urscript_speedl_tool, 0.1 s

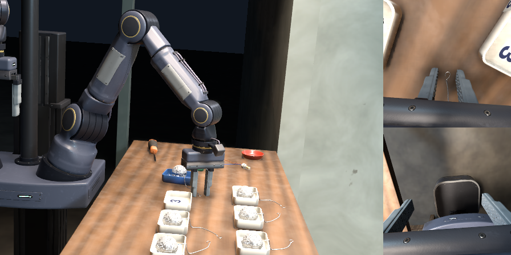R -448 256 1227, 0 100 0, -100 0 5, 110. L 59 497 1444, 0 100 0, -94 0 -34, 28. Camera 509, 1 21 98, 100 -7 0

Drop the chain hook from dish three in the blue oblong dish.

speedl(in_tool([0.000, 0.000, 0.000, 0.00, 0.00, 0.00]), a=5) # right
rq_move(0) # right
speedl(in_tool([0.000, 0.000, 0.000, 0.00, 0.00, 0.00]), a=5) # left
rq_move(236) # left
